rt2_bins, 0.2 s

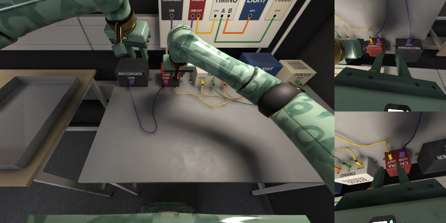R 628 -40 131, 54 -1 -84, 0 100 -1, 34. L 587 99 234, 41 -10 -90, 25 97 0, 36. Base. Head 0 52. Camera 163 0 463, 61 0 -79, 0 -100 0

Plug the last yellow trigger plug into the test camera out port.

0 114 128 144 128 127 128 173 128 128 128 128 128 128 172 128 128 128 128 128
